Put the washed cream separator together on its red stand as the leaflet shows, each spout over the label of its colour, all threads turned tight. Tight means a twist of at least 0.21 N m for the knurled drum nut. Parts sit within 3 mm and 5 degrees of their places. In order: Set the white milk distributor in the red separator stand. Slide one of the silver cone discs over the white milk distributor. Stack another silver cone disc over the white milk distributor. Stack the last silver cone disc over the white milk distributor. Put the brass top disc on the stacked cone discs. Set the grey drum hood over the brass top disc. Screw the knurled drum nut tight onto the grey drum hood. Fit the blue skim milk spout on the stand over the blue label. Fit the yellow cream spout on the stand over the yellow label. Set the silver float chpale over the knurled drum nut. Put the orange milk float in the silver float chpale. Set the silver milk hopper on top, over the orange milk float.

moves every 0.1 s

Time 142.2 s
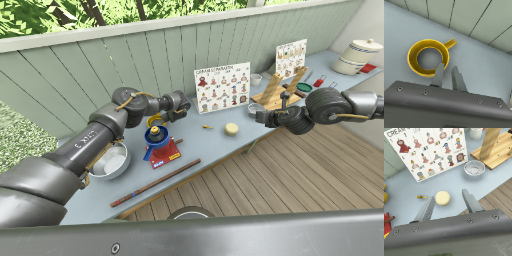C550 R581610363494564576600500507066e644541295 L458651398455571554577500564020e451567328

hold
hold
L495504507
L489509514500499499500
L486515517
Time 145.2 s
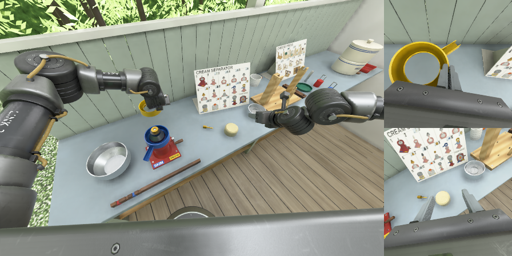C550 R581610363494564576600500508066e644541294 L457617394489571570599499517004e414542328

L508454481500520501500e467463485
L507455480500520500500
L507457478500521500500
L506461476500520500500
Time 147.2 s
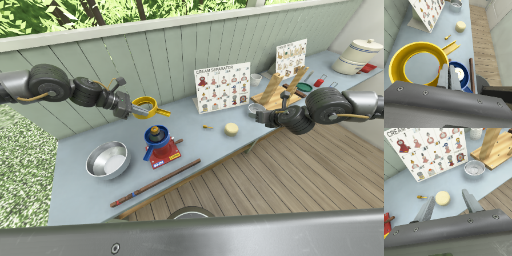C551 R581610363494564576600500507066e644541294 L451601356567570525536500407004e361539293

L497506504
hold
hold
hold
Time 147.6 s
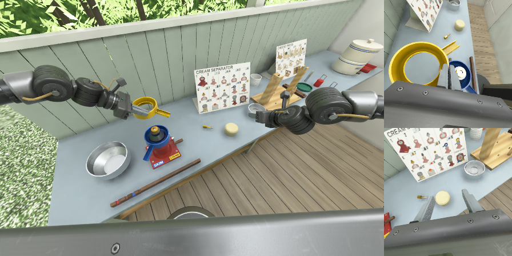C550 R581610363494564576600500508066e644541295 L450602356567570524534500406004e361540294

hold
hold
L501499500
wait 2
L501499499
L504500492
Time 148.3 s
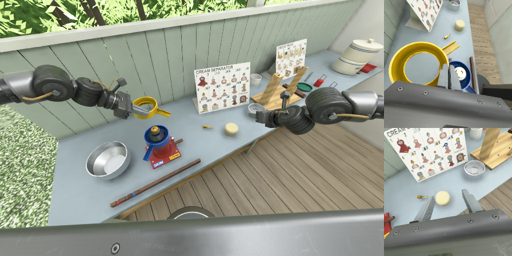C550 R581610363494564576600500508066e644541295 L451602356567570524534500406004e361540295

L509500484
L514500474500499500500
L519500467
L521501463
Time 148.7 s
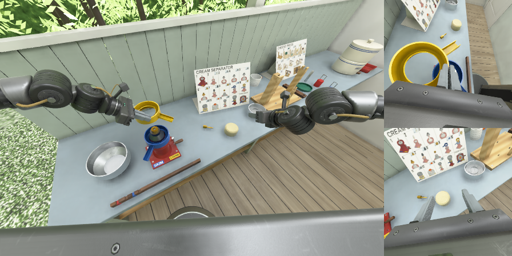C550 R581610363494564576600500508066e644541295 L456602347567570525535500406004e360541293

L521502463499500499500
L518506468498500499500
L514511475498500499500e503504504
L508518485497500499500
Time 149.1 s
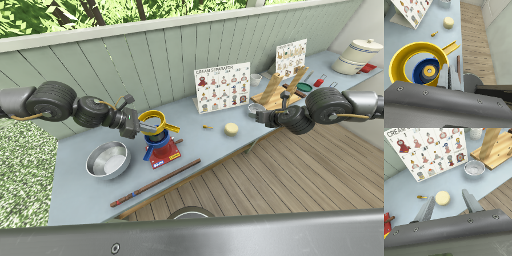C550 R581610363494564576600500508066e644541295 L463605334567570524535498406004e360543294

L503524494497500499500
L500525499497500499500
L499521501498500499500
L499514500
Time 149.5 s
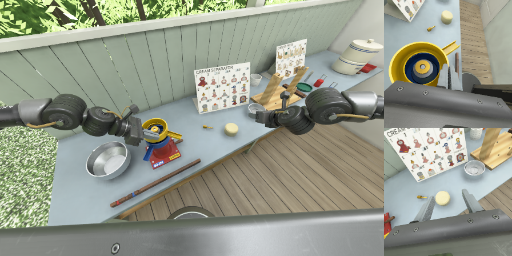C551 R581610363494564576600500507066e644541294 L464615332568570521535493407004e361549295

L500508500
L500506500
L500505501502500501500
L500505500504500501500
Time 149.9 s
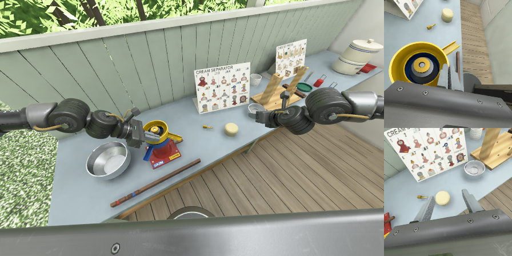C550 R581610363494564576600500507066e644541295 L464618333568570521535494407004e361551295

L500505498505500502500
L500504498
hold
hold
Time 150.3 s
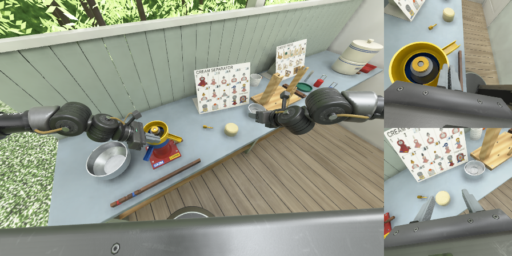C550 R581610363494564576600500507066e644541295 L464619332567570524535499406004e361552295

hold
R500500500500500500460 L499500500500499500513
hold
hold
hold
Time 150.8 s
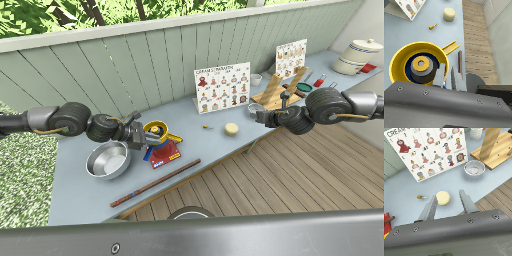C550 R581610363494564576600500508046e644541295 L464619332567570525536499407017e361552295

hold
hold
hold
hold
R504503503500502500500 L499495500
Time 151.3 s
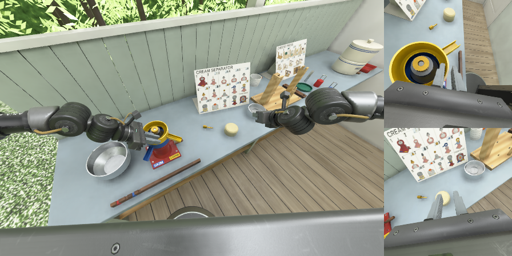C550 R581610363494564576600500507026e644541295 L464619332566571525536499407017e361552295

R510509510501505500500 L498486499
R519517519501508500500 L497473498
R528524527502512500500 L496461498e494474492
R533529531502515500500 L496453499e494467491
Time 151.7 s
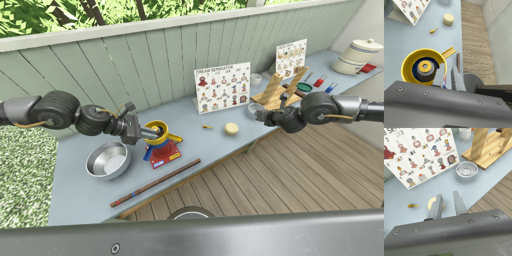C550 R590618372505563577600500493026e643545296 L462606332567570525536499407017e360545293

R535531532502516500500 L498449499500501500500e498466492
R535530533502516499500 L500448499e498467492
R535531533502516499500 L500450499e500470492
R535531534502517499500 L500448500e501468491
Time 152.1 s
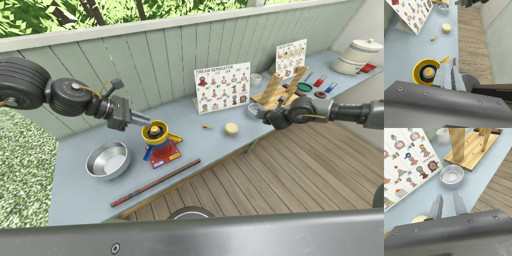C550 R604631386523561576596500471026e638552302 L462585331567570525535499407017e359532289

R535531533502517499500 L500450500
R535530533503516499500 L501455501
R535530532503516499500 L501466500
R530527528502514499500 L501479500
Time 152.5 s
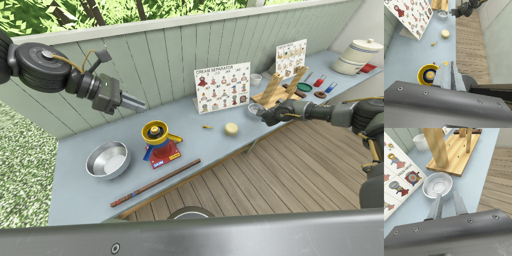C550 R619644399541558570586500450026e629561311 L462569331567570524535499406017e359522286

R523521522501511500500 L500491500
R514512514501507500500
R506505505
hold
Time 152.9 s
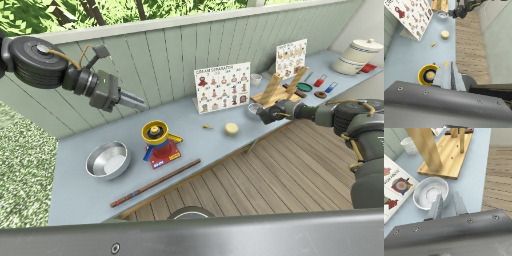C550 R624648404547558567582500443026e623567315 L462567331567570524535499406017e360521286

R500499500500501500500
hold
hold
hold
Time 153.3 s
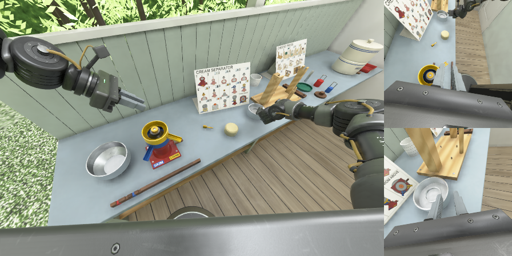C550 R624648404547558567582500442026e623567315 L462567331567570524535499406017e360521286

hold
hold
hold
hold
R504502506
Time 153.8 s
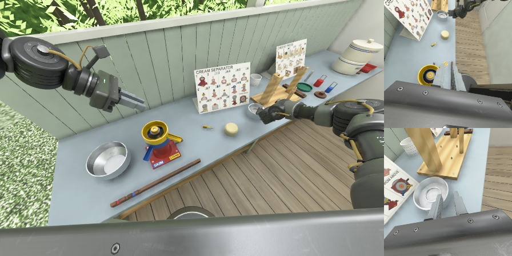C550 R624648404547558567582500442026e622567315 L462567331567570524535499406017e360521286

R508505512
R513509519
R515512523
R514514520
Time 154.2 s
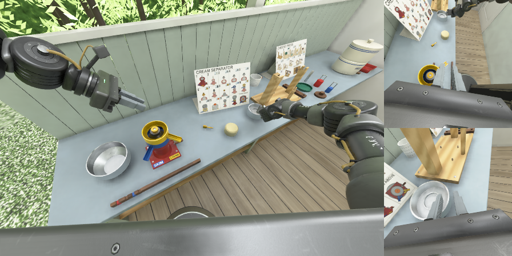C550 R629652411547558567581500442026e617571318 L462567331567570524535499406017e360521286

R510515515501499499500
R507515509
R504514506 L500500499
R502508503
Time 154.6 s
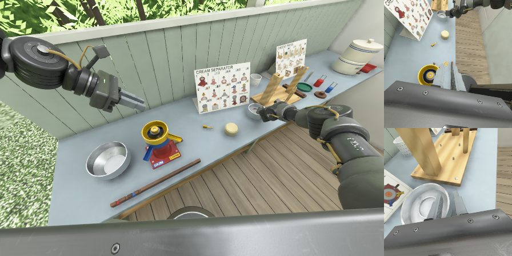C550 R632658416547557567582500443026e611577320 L462567331567570524535499406017e360521286

hold
hold
hold
R501499500500500500474
hold
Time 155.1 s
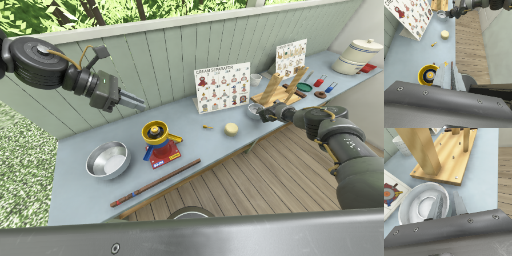C550 R632658416547557567582500443025e610578320 L462568331567570524535499406017e360521286

hold
hold
hold
hold
R499493499500500501500
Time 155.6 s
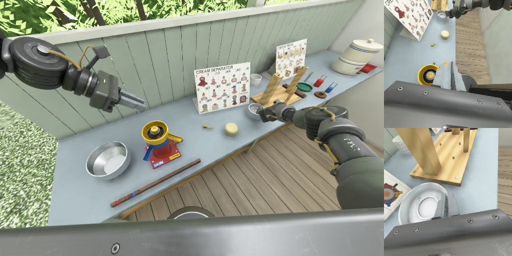C550 R632658416547557567582499443005e610578320 L462568331567570524535499406017e360521286

R497481499e510481501
R489469496500497501500
R475462489500493501500
R463461482501489501500
